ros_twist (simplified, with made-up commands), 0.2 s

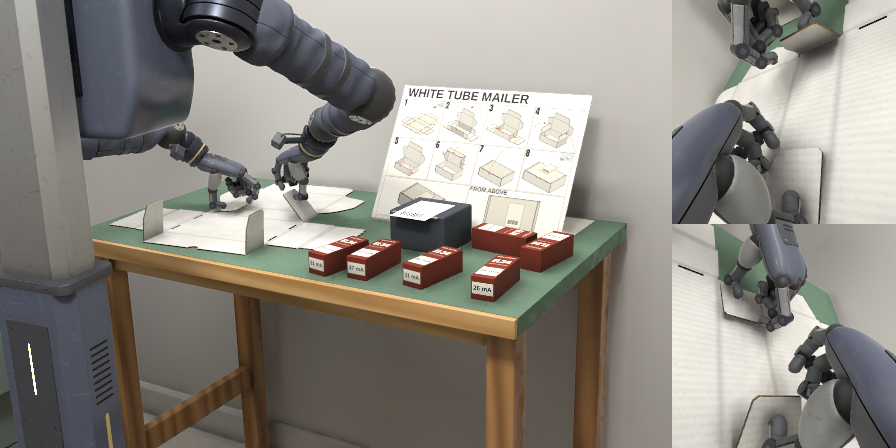R 611 2 845, 8 15 -99, 48 86 17, 27, tips 15 18 106, 16 77 107, 6 44 74, -10 40 66, -21 39 59. L 611 139 807, 9 -14 -99, -50 85 -17, 27, tips 17 -18 106, 16 -77 108, 6 -44 75, -10 -40 66, -22 -39 60. Base. Camera -1081 -983 1355, 85 44 -28, 45 -89 -4

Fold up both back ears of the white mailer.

right_twist: {linear: {x: 0.004, y: 0.004, z: -0.103}, angular: {x: 0.02, y: -0.03, z: -0.01}}
right_gripper: {position: 0.028}
right_thumb: {thumb_x: 0.000, thumb_y: 0.000, thumb_z: 0.000}
right_index: {index_x: 0.000, index_y: 0.000, index_z: 0.000}
right_middle: {middle_x: 0.000, middle_y: 0.000, middle_z: 0.000}
right_ring: {ring_x: 0.000, ring_y: 0.000, ring_z: 0.000}
right_little: {little_x: 0.000, little_y: 0.000, little_z: 0.000}
left_twist: {linear: {x: 0.000, y: 0.000, z: 0.000}, angular: {x: 0.00, y: 0.00, z: 0.00}}
left_gripper: {position: 0.029}
left_thumb: {thumb_x: 0.000, thumb_y: 0.000, thumb_z: 0.000}
left_index: {index_x: 0.000, index_y: 0.000, index_z: 0.000}
left_middle: {middle_x: 0.000, middle_y: 0.000, middle_z: 0.000}
left_ring: {ring_x: 0.000, ring_y: 0.000, ring_z: 0.000}
left_little: {little_x: 0.000, little_y: 0.000, little_z: 0.000}
cmd_vel: {linear: {x: 0.000, y: 0.000}, angular: {z: 0.00}}
